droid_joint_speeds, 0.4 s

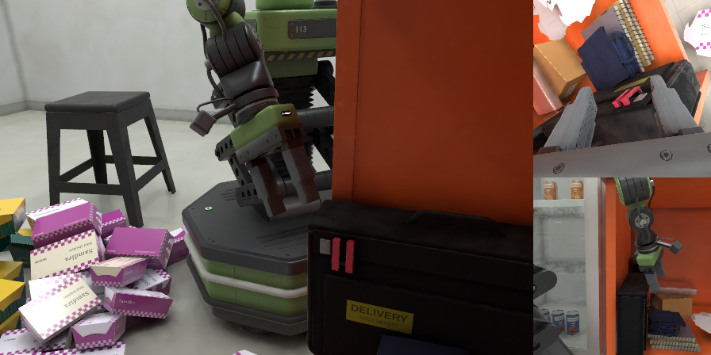R joints 37 81 -3 83 -27 -4 -148, 486 -213 301, 51 13 -85, -78 -36 -52, 58. Torso joints 30. Camera 965 -444 538, -86 35 -36, 39 92 -3

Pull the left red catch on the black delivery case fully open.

[-0.07, 0.26, -0.07, -0.54, -0.22, 0.28, -0.38, 0.38, 0.000]
